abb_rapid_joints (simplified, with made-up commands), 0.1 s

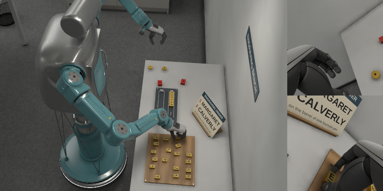R joints 64 37 -91 86 24 -54 78, 556 -196 827, 4 0 -100, 100 -5 4, 13, tips 15 27 124, 15 66 126, 6 44 74. L joints 85 86 -100 132 39 -62 76, 407 369 979, 0 -1 -100, -97 -24 0, 35, tips 15 -22 124, 24 -72 125, 6 -72 125. Torso joints 362. Base. Camera 458 -1265 2446, -5 64 -77, 100 8 0
T_ROB_R: MoveAbsJ [63.8,36.7,-91.1,86.1,23.9,-53.7,77.9], v10, fine, tool0;
T_ROB_R: g_MoveTo 12.8;
T_ROB_R: Set_thumb [15.0,26.8,124.3];
T_ROB_R: Set_index [15.1,65.7,126.0];
T_ROB_R: Set_middle [5.8,43.7,74.3];
T_ROB_L: MoveAbsJ [85.0,85.7,-99.9,131.5,39.0,-61.6,75.9], v10, fine, tool0;
T_ROB_L: g_MoveTo 35.3;
T_ROB_L: Set_thumb [15.3,-21.9,124.0];
T_ROB_L: Set_index [23.6,-72.0,125.1];
T_ROB_L: Set_middle [6.1,-72.5,124.8];
Set_torso [362.2];
Set_base [0.0,0.0,0.0];

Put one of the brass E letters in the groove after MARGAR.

T_ROB_R: MoveAbsJ [63.6,36.6,-91.1,86.0,23.8,-53.6,78.0], v10, fine, tool0;
T_ROB_R: g_MoveTo 0.0;
T_ROB_R: Set_thumb [15.0,28.9,124.3];
T_ROB_R: Set_index [15.1,61.7,124.9];
T_ROB_R: Set_middle [5.7,43.8,74.5];
T_ROB_L: g_MoveTo 35.9;
T_ROB_L: Set_thumb [15.4,-21.5,124.1];
T_ROB_L: Set_index [23.5,-72.1,125.2];
T_ROB_L: Set_middle [6.1,-72.7,124.9];
Set_base [-0.1,-0.1,0.0];
